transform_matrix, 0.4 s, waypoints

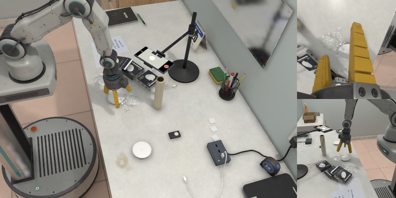R 423 -130 67, 11 -4 -99, -95 -29 -9, 94. Camera 273 -980 1123, 21 59 -78, 96 -28 4
matrix: 0.285 -0.952 0.110 0.423 -0.956 -0.290 -0.040 -0.130 0.070 -0.094 -0.993 0.067; gripper: 0.094

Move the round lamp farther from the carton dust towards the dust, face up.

matrix: 0.485 -0.874 -0.001 0.423 -0.874 -0.485 -0.001 -0.088 0.000 0.002 -1.000 0.062; gripper: 0.093
